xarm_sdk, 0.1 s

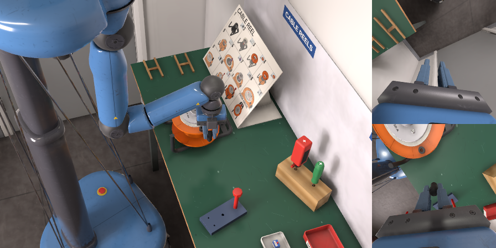R 334 -327 193, 0 -1 -100, 83 -55 0, 20. L 371 402 207, 13 8 -99, -53 85 0, 24. Base. Camera -368 -1112 1496, 39 51 -77, 80 -61 0
right.set_servo_cartesian([333.9, -326.9, 193.0, 180.0, 0.4, 56.5])
right.set_gripper_position(182)
left.set_servo_cartesian([371.2, 401.5, 206.9, 179.9, 8.9, -147.9])
left.set_gripper_position(216)
base.move(0.0, 0.0, 0.0)

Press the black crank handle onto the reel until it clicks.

right.set_servo_cartesian([355.7, -280.4, 191.7, 179.9, -0.1, 63.8])
right.set_gripper_position(2)
left.set_servo_cartesian([371.2, 401.7, 206.8, 179.9, 8.8, -147.9])
